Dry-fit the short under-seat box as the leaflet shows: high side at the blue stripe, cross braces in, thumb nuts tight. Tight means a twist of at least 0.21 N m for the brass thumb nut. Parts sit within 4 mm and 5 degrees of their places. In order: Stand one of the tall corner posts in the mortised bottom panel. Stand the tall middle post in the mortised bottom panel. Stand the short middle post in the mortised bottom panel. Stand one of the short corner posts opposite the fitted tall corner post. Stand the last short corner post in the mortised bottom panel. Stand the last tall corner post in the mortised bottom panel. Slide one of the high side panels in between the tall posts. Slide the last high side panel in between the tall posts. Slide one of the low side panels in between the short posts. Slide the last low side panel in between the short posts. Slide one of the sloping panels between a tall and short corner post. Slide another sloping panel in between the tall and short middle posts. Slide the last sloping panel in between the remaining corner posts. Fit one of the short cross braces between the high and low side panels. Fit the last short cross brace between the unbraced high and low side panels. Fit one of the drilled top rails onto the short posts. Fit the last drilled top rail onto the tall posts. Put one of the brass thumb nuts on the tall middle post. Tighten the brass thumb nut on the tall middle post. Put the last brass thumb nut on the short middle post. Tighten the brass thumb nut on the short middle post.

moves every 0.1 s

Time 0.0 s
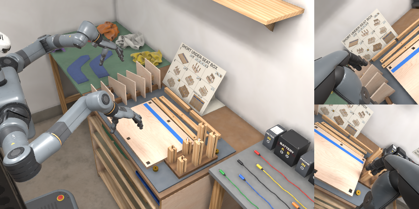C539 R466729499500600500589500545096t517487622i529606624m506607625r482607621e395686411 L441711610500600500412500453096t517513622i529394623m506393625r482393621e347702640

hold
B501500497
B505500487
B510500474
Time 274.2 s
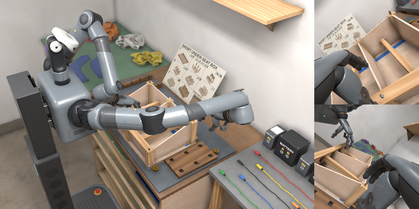C539 R555730505478595522444469577046t517516623i526578624m506578625r487540567e497686462 L467751545507600505419509442096t516513622i529398625m506393624r487460567e423648593

Lt518491502i501491497m500497500r500500501
Lt548461498i502481491m500486497r500501515
Lt560431481i504467480m500476494r499474547
Lt541411461i504468477m500465485r494423546
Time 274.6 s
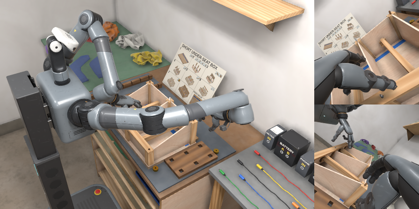C539 R555730505479595522444469577046t517516623i526578624m506578625r487540567e497686462 L467751545507600505419509442076t573468615i531375614m506375621r487453599e424648593

Lt499416453i503476479m500472484r492402518
Lt479445468m500480484r493423489
Lt484479488i500497496m500494494
Lt492498502i499507507m500506505r499490492
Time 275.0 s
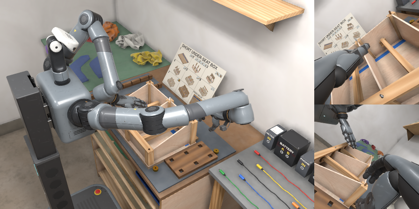C539 R555730505479595522444469577046t517516623i526578624m506578625r487540567e497686462 L467751545507600505419509442028t564400576i533362602m506351605r479362603e424648593

Lt496513510i496537524m500545521r502519511
Lt487526513i493570525m500588505r506565514
Lt476538508i492580514m500593468r508594483
Lt466542498m500561451r506574456
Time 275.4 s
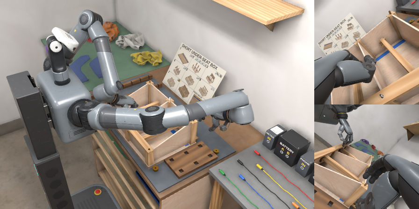C539 R555730505479595522444469577046t517516623i526578624m506578625r487540567e497686462 L467751545507600505419509442000t546429588i525436628m506447601r486442606e424648593

Lt473532493m500521462r502536451
Lt484517494
Lt491507495i500498500m500501496
L500499500t492506497i500494502
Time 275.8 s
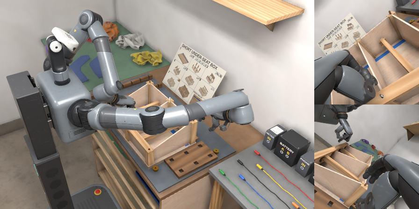C539 R555730505479595522444469577046t517516623i526578624m506578625r487540567e497686462 L467751545507600505419509442000t535452586i523463620m506456575r487460567e424648593

L500496500t492504495
L500491501t493504496i501490504
L500484503t493504496
L502477507500501500500t494505497i501488505
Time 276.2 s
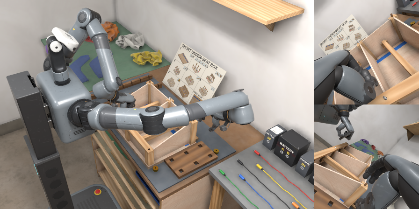C539 R555730505478595522444469577046t517516623i526578624m506578625r487540567e497686462 L467746546507600505419509442000t535454586i522465618m506456575r487460567e421647595

L505476519499503501500t495505496i501487505e479492528
L509479532498504501500t495506496
L513486544497505500500t495506496i501486506
L515493551496506501500t496507496
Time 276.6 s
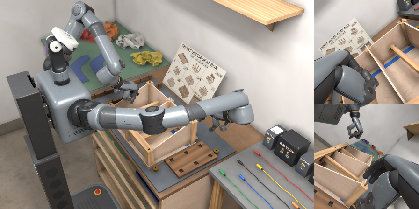C539 R555730505479595522444469577046t517516623i526578624m506578625r487540567e497686462 L472738561507600501415506448000t535455585i522465618m506456575r487460567e412646611

L515498554496507501500
L516500555496507500500t496506496i501485506
L516500554496507500500e465521540
L516500554496507500500t496505496
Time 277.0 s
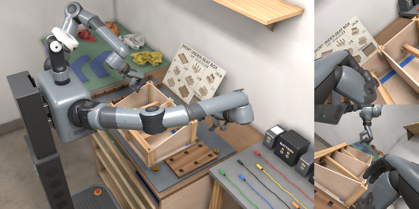C539 R555730505478595522444469577046t517516623i526578624m506578625r487540567e497686462 L479738584506600494410503457000t535457585i522465618m506456575r487460567e397654632

L516500554496507500500t496505497
L516500555497507500500t496505496
L516500555497507500500
L516500555496507499500
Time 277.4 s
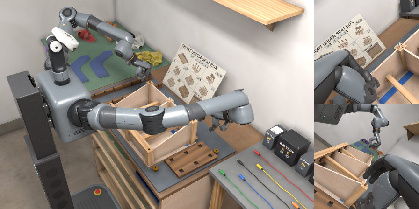C539 R555730505479595522444469577046t517516623i526578624m506578625r487540567e497686462 L486738608504599488406500466000t536457584i522465618m506456575r487460567e385665644

L516503553496507499500
L515508551496507499500e494520511
L513520544497506499500
L510533535498504499500
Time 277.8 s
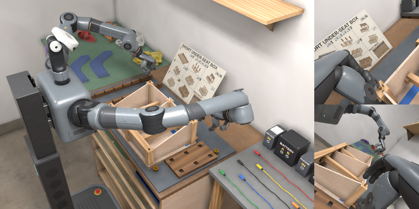C539 R555730505479595522444469577046t517516623i526578624m506578625r487540567e497686462 L492744628504598483403499475000t536457584i522465618m506456575r487460567e382675649

L507542522498503500500
L504545512
L502545505500501499500
L500545501t496504496e513512502
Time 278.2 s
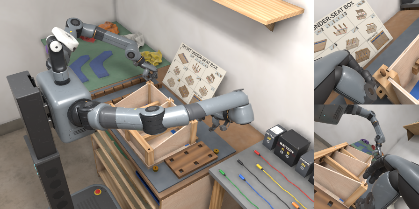C539 R555730505479595522444469577046t517516623i526578624m506578625r487540567e497686462 L494764633503598481403499478000t536457584i522465618m506456575r487460567e387684652

L499544499
L500541499
L500536499
L500529500
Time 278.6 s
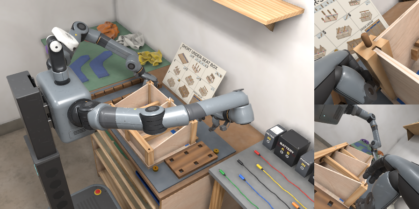C539 R555730505479595522444469577046t517516623i526578624m506578625r487540567e497686462 L494781633504598481403499478000t536457584i522465618m506456575r487460567e393689653

L499520500
L499512500
L500505500
hold
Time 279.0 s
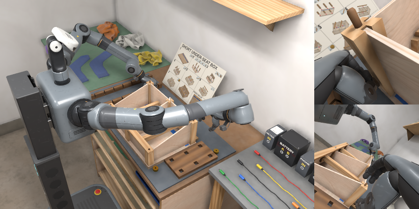C539 R555730505479595522444469577046t517516623i526578624m506578625r487540567e497686462 L494785633504598481403499478000t536457584i522465618m506456575r487460567e395692653

hold
L500500500
hold
L500504501500499498500
L501508501500499496500
L502512501500499494500
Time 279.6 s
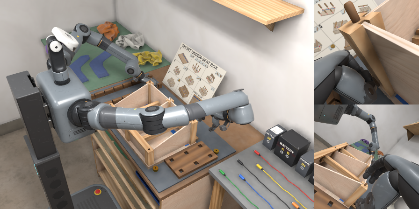C539 R555730505479595522444469577046t517516623i526578624m506578625r487540567e497686462 L494787633507598481403502477000t536457584i522465618m506456575r487460567e395693653

L503513502500499493500
L502513501499500495500
L501511501e499511502
L501509502500500499500t497503497e501509501
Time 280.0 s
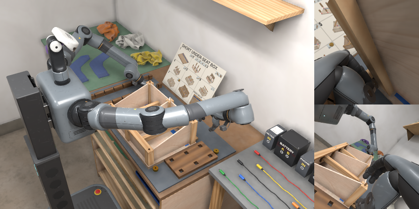C539 R555730505479595522444469577046t517516623i526578624m506578625r487540567e497686462 L495792634513597481403509476000t532460581i523455623m506456575r487460567e396696653

L502507502i501493502e503506500
L505505504
L509505507i501493503
L513505510
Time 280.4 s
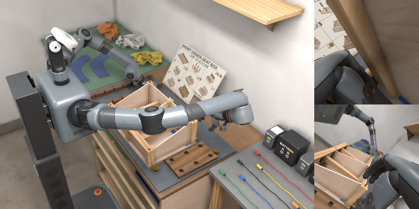C539 R555730505479595522444469577046t517516623i526578624m506578625r487540567e497686462 L498793635515597481403510476000t532460581i523456623m506456575r487460567e397699653

L515504512i501492503
L511500510t498501498
L506496506t498500498i501493503
L502493502t497499498i500494502
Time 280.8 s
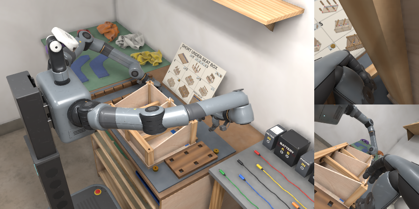C539 R555730505479595522444469577046t517516623i526578624m506578625r487540567e497686462 L502792639514597481403509476000t530459581i524450625m506456575r487460567e397704653

L500491500i500499500
L499493499t498498498i500502499
Lt498498499
Lt498498499i500503499
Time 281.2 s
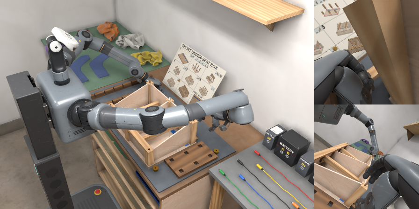C539 R555730505479595522444469577046t517516623i526578624m506578625r487540567e497686462 L502790638514597481403509476000t528458581i524451624m506456575r487460567e396702654

Lt497499499i500503499
Ri500501500 Li500503499
Rt516508501i501511500m500505501r500500501 Lt498499499
Rt541526494i503534495m500520502r500499516 Lt498499500
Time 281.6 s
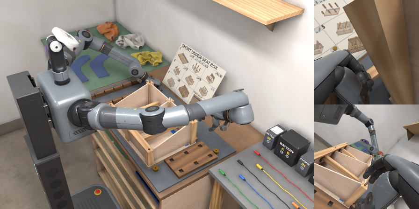C539 R555730505479595522444469577047t519516624i527580624m506579625r487540567e497686462 L502790638514597481403509476000t525457581i523454623m506456575r487460567e396702654

Rt553548479i505551483m500544498r499526547
Rt539564462i505548477m500559485r494577546
Rt502566455m500549480r492598518
Rr493577489
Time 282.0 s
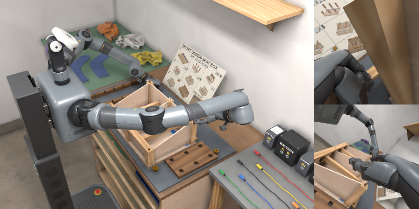C539 R555730505478595522444469577040t576580589i532635604m506637615r482605620e497686462 L502790638514597481403509476000t523456581i523454623m506456575r487460567e396702654

Rt486520486i501507493m500511491
Rt495501501i499494506m500499500r499510492
Rt498485511i496464524m500464517r502483510
Rt489472513i493430528m500415506r507431513
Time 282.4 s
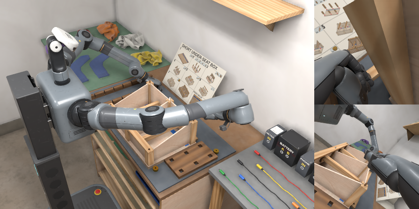C539 R555730505479595522444469577021t561597579i532630609m506639613r479637605e497686462 L502790638514597481403509476000t523456581i523454623m506456575r487460567e396702654

Rt476460508i492419515m500406472r508405480
Rt466457497i495444502m500434452r506424455
Rt475470494r502466453
Rt485485495i499492498
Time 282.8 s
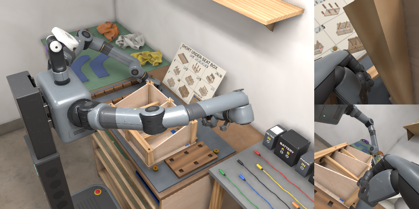C539 R555730505479595522444469577000t532550586i524553625m506544580r487541575e497686462 L502790638514597481403509476000t523456581i523454623m506456575r487460567e396702654

Rt494497496i500496499m500499495r500500492
Rt497497498i500496499m500500498r500500497
R498501503t499498499i500496499r500500498
R497501508499500500500i500496499
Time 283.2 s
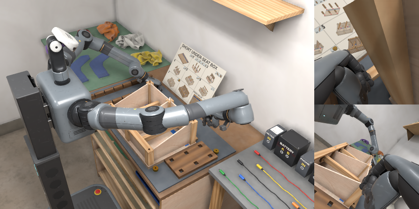C539 R555730506479595522444469577000t524545581i524549624m506544575r487540567e497686461 L502790638514597481403509476000t523456581i523454623m506456575r487460567e396702654

R495502515497500500500t499499499i500498500e499503497
R493504522496499499500e500505497 L500499500
R490506530495499499500e500503499 L500496500
R487506537494499499500 L500491500
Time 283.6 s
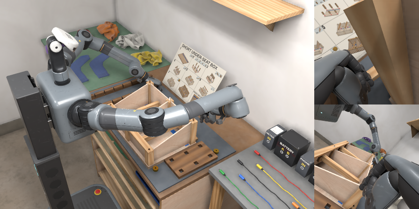C539 R552732514479596516443474578000t524544580i524548624m506544575r487540567e497687461 L502789638514597481403509476000t523456581i523454623m506456575r487460567e396702654

R484508544493498499500 L499483500
R483509549492498498500 L500475499501499501500
R483510552491498498500 L502465498502497502500e502469495
R483510553491498498500 L502458496502495503500
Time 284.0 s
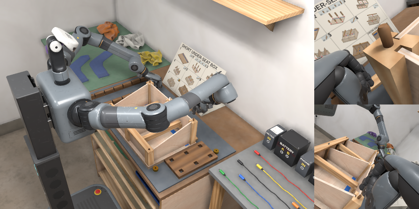C539 R545736534481598504441485579000t524544580i524547624m506544575r487540567e500686467 L502779638513598482404509474000t523456581i523454623m506456575r487460567e395694653

R482510552491498499500 L503452493503492504500
R482509551492498499500 L504449492505490506500
R482510552492498498500 L506445492506489506500
R483510552492498498500 L505446491506489506500
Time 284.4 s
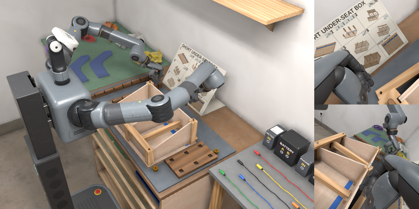C539 R538740556482598490438497578000t524544581i524547624m506544575r487540567e504687482 L504757635509599490408504462000t523456581i523454623m506456575r487460567e396678648

R483511552491498498500e503502547 L505448491506489506500e509469482
R483512551491498498500e499501551 L505453492506490506500
R484518547492498499500 L504461493505492504500
R486525542493498499500 L503470494504494503500
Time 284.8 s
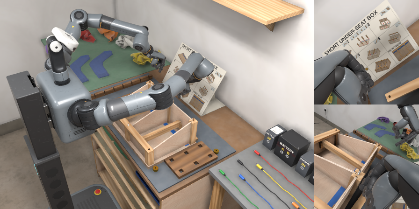C539 R531746578485596476435508576000t524544581i524547624m506544575r487540567e504689504 L506737632503600498414502449000t523456581i523454623m506456575r487460567e399667641

R489534532495499499500 L502480496502496502500
R493540522497499499500 L502488498501497502500
R496544511e498520519 L501495498
R498544504e499518511 L501498498
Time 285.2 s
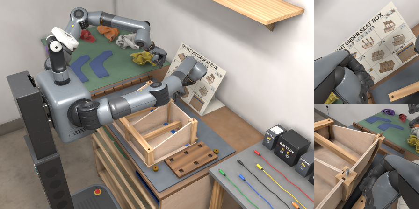C539 R527762588486594470434513574000t524544581i524547624m506544575r487540567e502698517 L506731631501600501417501445000t523456581i523454623m506456575r487460567e401664639

R500542500500500499500
R500540500
R500533500
R500526500
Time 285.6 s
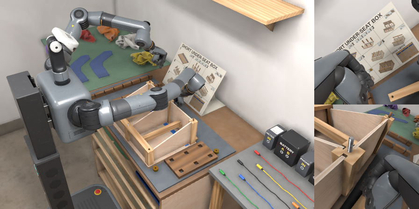C539 R527779588486594470434514574000t524544581i524547624m506544575r487540567e501707520 L506731631500600501417501445000t523456581i523454623m506456575r487460567e401665639

R500518500
R500511500
hold
R500501499
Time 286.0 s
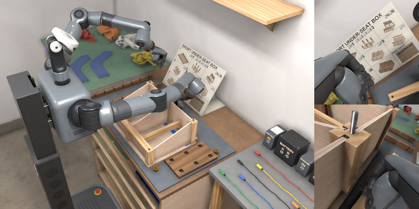C539 R527785588486594470434514574000t524544581i524547624m506544575r487540567e500710521 L506731631500600501417501445000t523456581i523454623m506456575r487460567e401665639

hold
hold
R500500500
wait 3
R499503500
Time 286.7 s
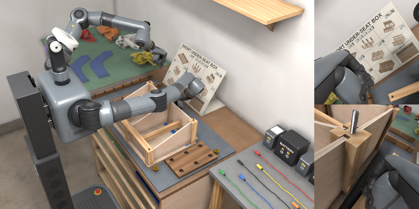C539 R527785588486595470434514574000t524544581i524547624m506544575r487540567e500710521 L506731631500600501417501445000t523456581i523454623m506456575r487460567e401665639

R499507501
R498511501
R498513502e496505505
R498512502e496505506
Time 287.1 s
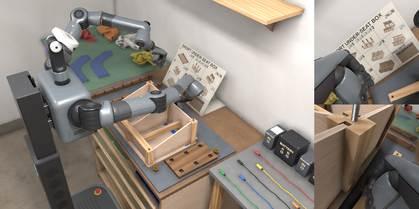C539 R526789589486594470434514574000t524544581i524547624m506544575r487540567e499712523 L506731631500600501417501445000t523456581i523454623m506456575r487460567e401665639

R499510501e497506504
R500509500e497505502
R501508500501501499500
R504505502502500498500 L500499500
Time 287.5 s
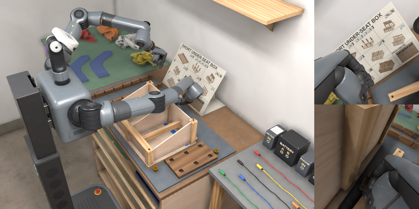C539 R526793589486595471434513574000t524544581i524547624m506544575r487540567e499715524 L506731631500600501417501445000t523456581i523454623m506456575r487460567e401665639

R507501504503499496500
R510499507504499493500
R513499509505500492500
R514499509506499491500
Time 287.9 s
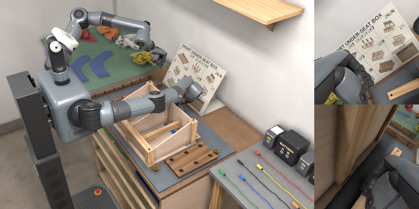C539 R530794592495597476435515574000t524544581i523547624m506544575r487540567e499714524 L506731631500600501417501445000t523456581i523454623m506456575r487460567e401665639

R514498509506499491500
R509494506504500494500
R503490503
R501490500
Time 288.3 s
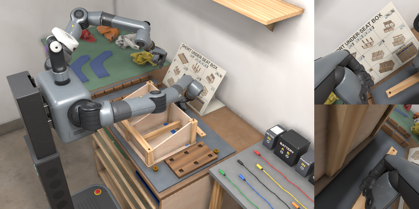C539 R535791595504598482436516575000t524544581i523547624m506544575r487540567e500712522 L506731631500600501417501445000t523456581i523454623m506456575r487460567e401665639

R500492499
R499495500
hold
hold
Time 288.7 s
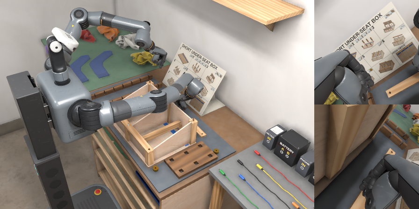C539 R535789595504598482436516575000t524544581i523547624m506544575r487540567e500711521 L506731631500600501417501445000t523456581i523454623m506456575r487460567e401665639

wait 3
R500499500
hold
R500495500e500495503
R500491500
